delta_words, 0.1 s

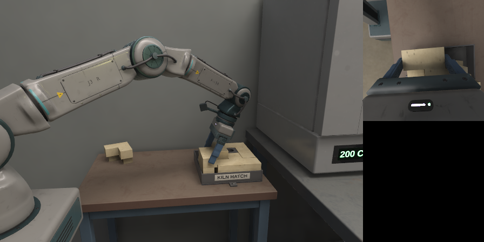R 88 359 833, -41 91 -4, -8 1 100, 98. Base. Camera 1250, -1 28 96, 100 3 0

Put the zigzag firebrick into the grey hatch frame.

R down 13 tipaway 0 close 6 B500500500
